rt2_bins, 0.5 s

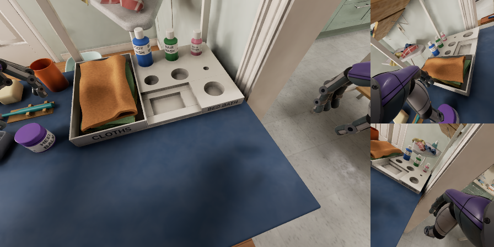R 405 -228 122, 0 0 -100, 94 35 0, 34, tips 15 22 124, 21 71 126, 4 71 125, -12 72 122. L 357 361 111, 0 0 -100, -97 23 0, 72, tips 15 -3 124, 24 -90 125, 6 -90 126, -10 -40 66. Base. Head 8 56. Camera 197 10 356, 55 8 -83, 14 -99 0

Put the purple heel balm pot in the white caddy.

0 128 128 128 128 128 128 165 128 128 128 128 128 128 128 128 128 128 128 128 112 138 105 128 128 127 63 128 128 128 128 128 128 128 128 128 128 128 128 128 128 128 128 128
